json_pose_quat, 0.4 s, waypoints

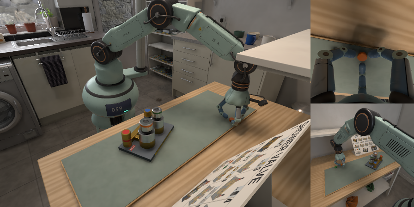R 508 357 18, 0 0 -100, -12 -99 0, 34, tips 0 -25 133, 21 12 132, -21 12 132. Base. Camera 901 -203 469, -77 39 -51, 46 89 -2
{"arm": {"position": [0.508, 0.357, 0.018], "rotation": [0.002, -0.998, 0.061, 0.000], "gripper": 0.034, "thumb": [0.000, -0.025, 0.133], "index": [0.021, 0.012, 0.132], "middle": [-0.021, 0.012, 0.132]}, "base": [0.000, 0.000, 0.000]}

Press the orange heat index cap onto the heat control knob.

{"arm": {"position": [0.508, 0.357, 0.014], "rotation": [0.004, -0.998, 0.061, 0.001], "index": [0.022, 0.012, 0.132], "middle": [-0.022, 0.013, 0.133]}}
